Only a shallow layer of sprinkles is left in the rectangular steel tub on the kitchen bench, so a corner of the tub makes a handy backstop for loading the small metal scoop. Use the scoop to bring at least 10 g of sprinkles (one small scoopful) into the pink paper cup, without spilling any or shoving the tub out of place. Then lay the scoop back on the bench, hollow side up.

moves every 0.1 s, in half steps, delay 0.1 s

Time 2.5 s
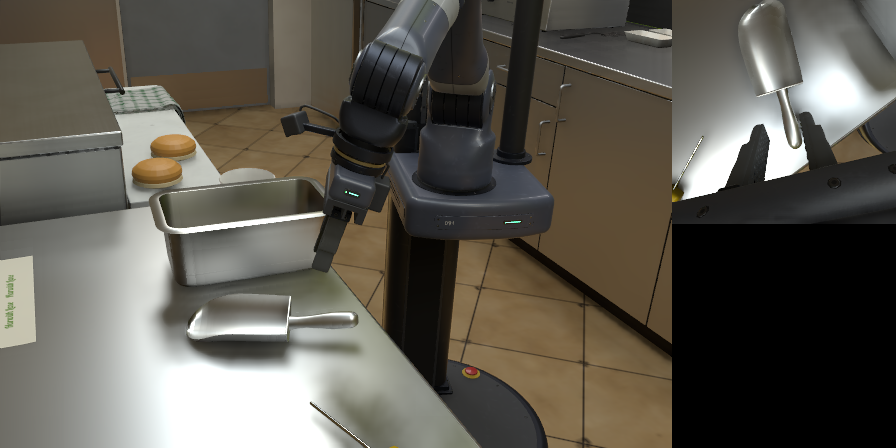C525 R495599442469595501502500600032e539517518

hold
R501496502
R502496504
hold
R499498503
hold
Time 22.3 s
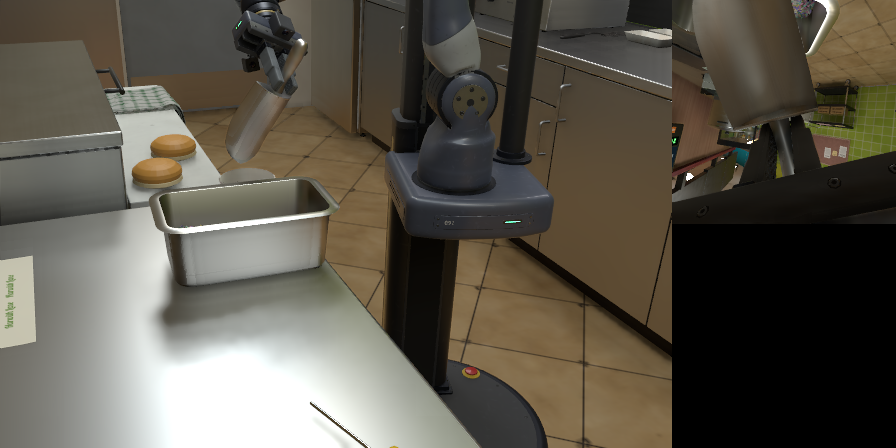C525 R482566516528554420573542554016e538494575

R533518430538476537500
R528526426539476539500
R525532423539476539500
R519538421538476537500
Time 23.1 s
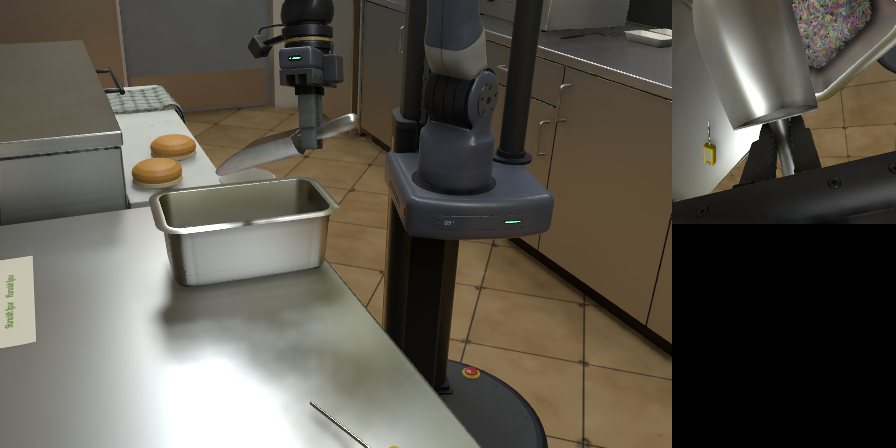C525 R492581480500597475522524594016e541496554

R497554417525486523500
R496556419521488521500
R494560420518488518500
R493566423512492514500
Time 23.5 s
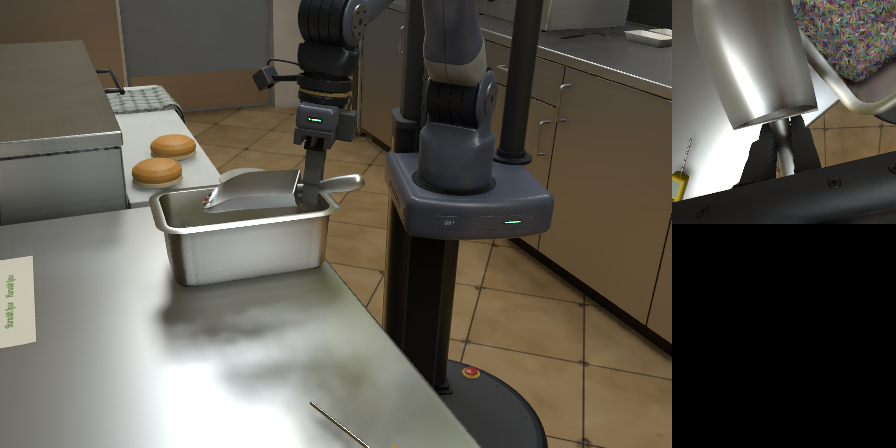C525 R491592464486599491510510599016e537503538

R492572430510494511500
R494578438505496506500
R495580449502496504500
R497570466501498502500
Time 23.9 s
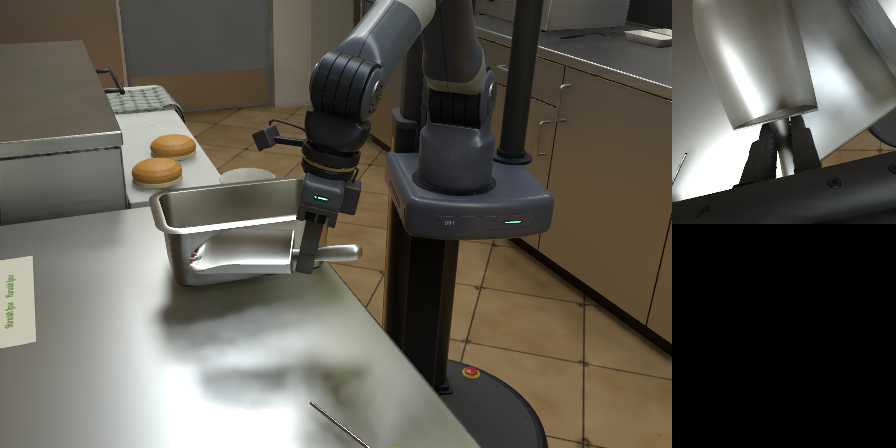C525 R490610446478598498504503600016e533520517

R497560479
R497546490
R499534498
R500524500
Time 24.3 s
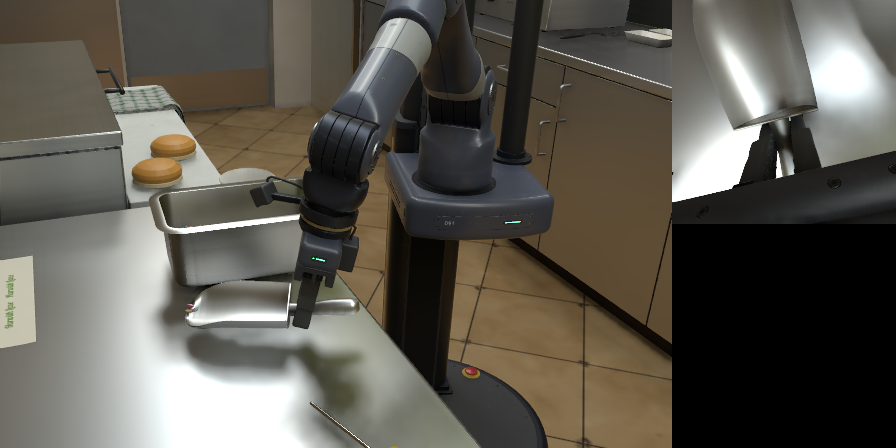C525 R489622441478598499503502600016e531526512

R501516502
hold
hold
hold
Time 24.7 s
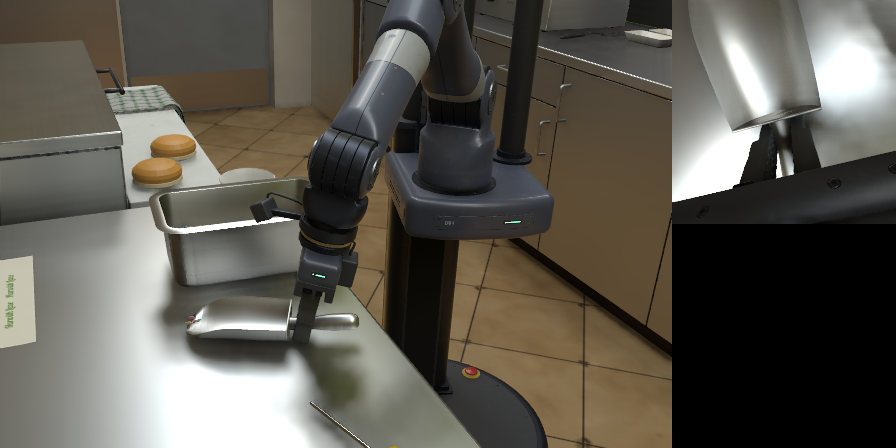C525 R489626441478598499503502600015e531528511

hold
R501500502500500500517
hold
hold
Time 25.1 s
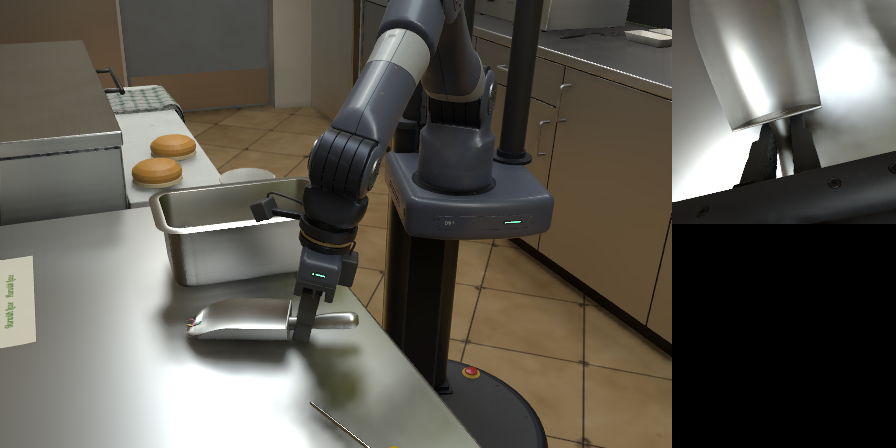C525 R489626441478598499503502600022e531528511

hold
hold
hold
hold
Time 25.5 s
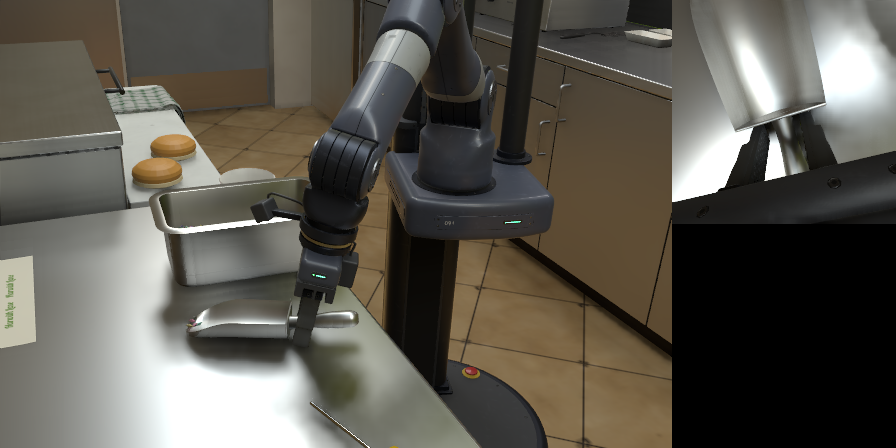C525 R489626441478598499503502600032e531528511

hold
R500498504
R498498505
hold
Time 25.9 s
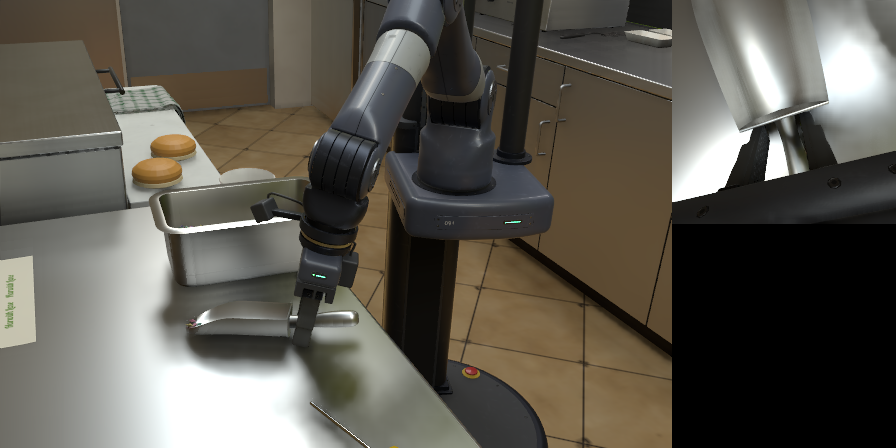C525 R489626441478598499503502600032e531528511

hold
hold
hold
hold
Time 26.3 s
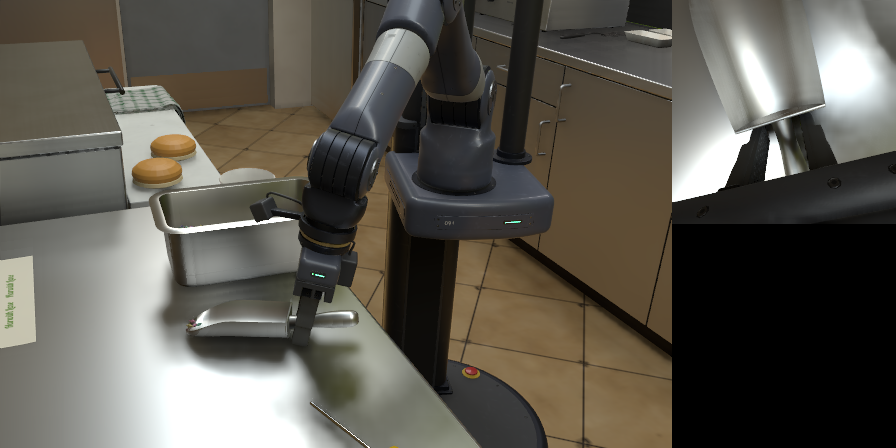C525 R489626442478598499503502600032e531528511

hold
R501496502
R504486503
R506472504
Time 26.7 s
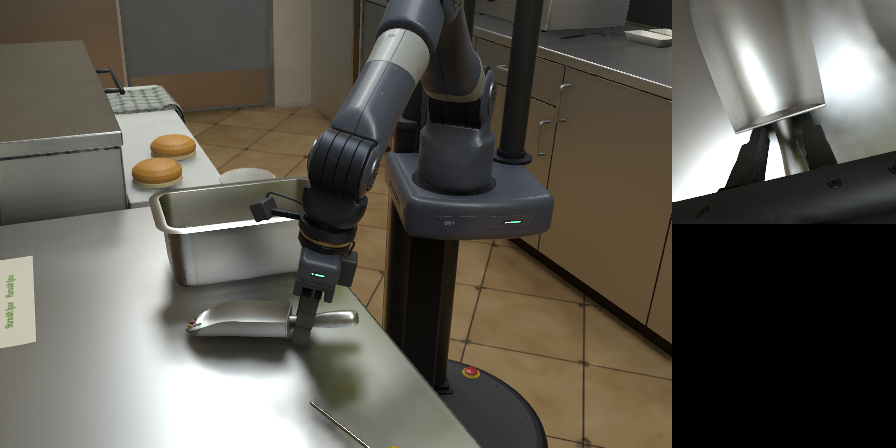C525 R489625442478598499503502600032e531527511

R508448503
R510428502
R513410503
R513404503
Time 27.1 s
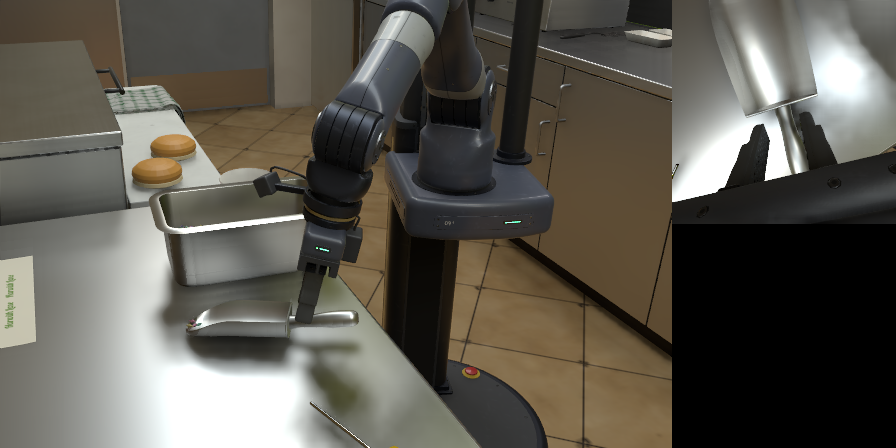C525 R491615442478597498503502600032e533523514

R510406502
R508420503
R505440502
R504464503
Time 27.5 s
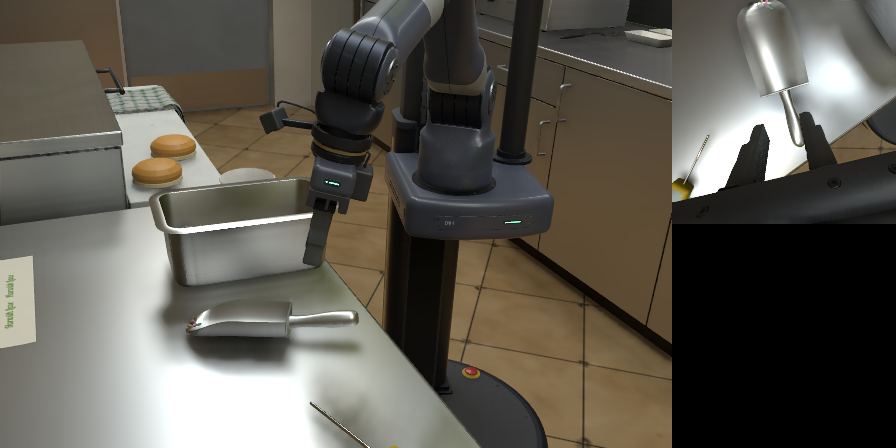C525 R493594442478597498503502600032e536516520

R501482502
hold
hold
hold
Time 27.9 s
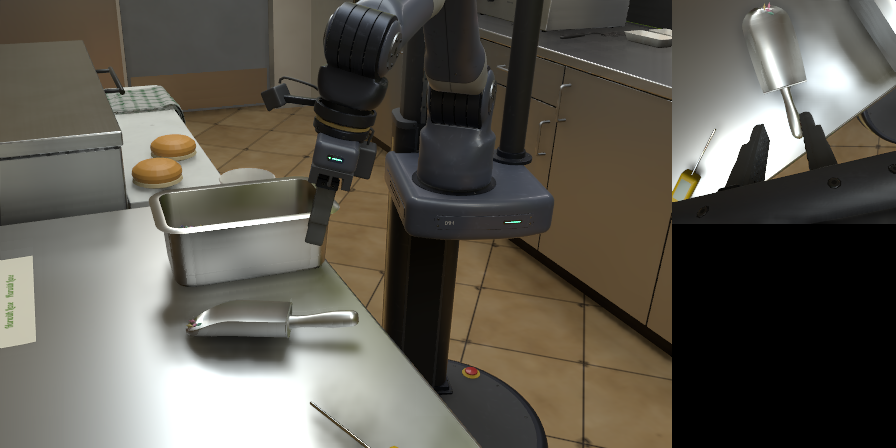C525 R494591442478598499503502600032e536516520

hold
hold
hold
hold
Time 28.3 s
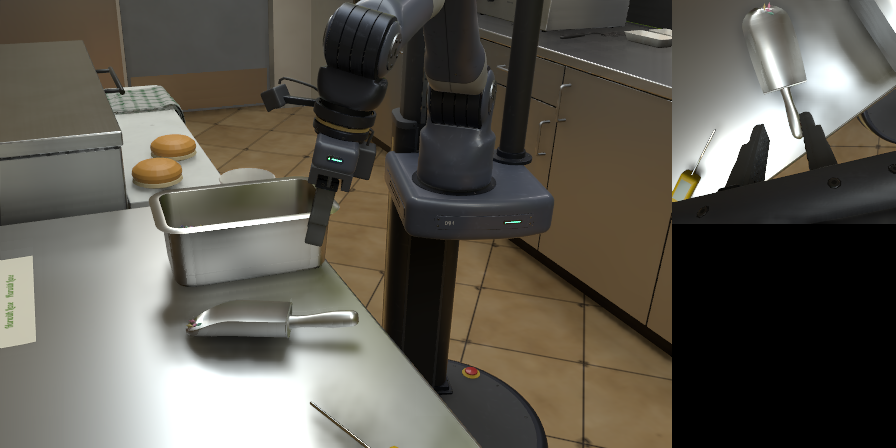C525 R493591442478598499504502600032e536516520

hold
hold
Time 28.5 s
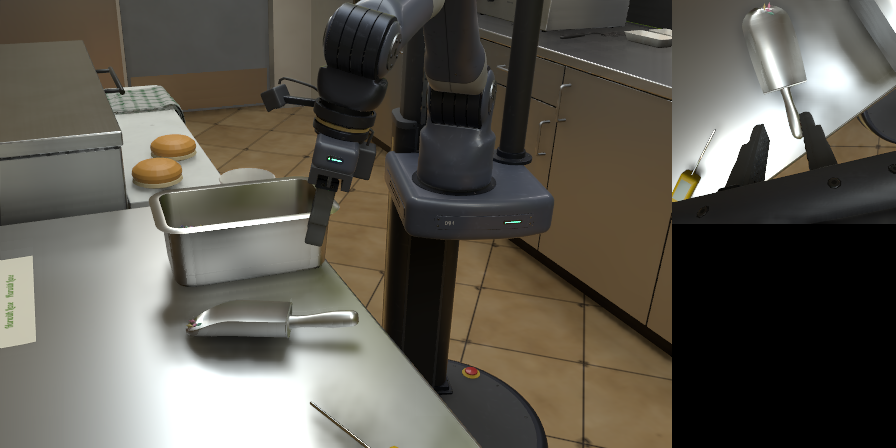C525 R493591442478598499504502600032e536516520

hold
R501498502
done
